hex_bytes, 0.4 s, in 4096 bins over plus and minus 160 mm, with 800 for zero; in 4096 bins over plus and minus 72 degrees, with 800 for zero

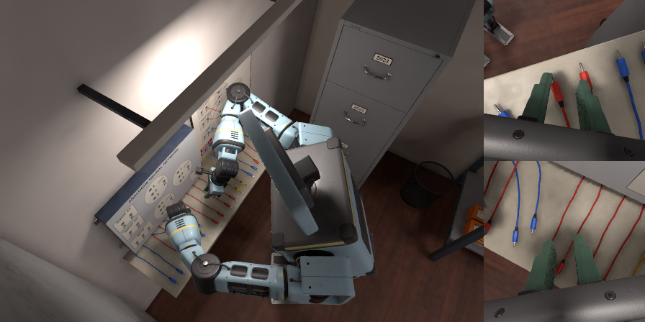R -138 1180 594, -44 90 -5, -11 0 99, 22. L -194 1297 387, 22 87 -44, -89 -1 -46, 30. Base. Camera 1346, 1 84 54, 100 -1 0

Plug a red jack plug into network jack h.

800800800800800800CCB70D7CF9137FE801805BA4800800800
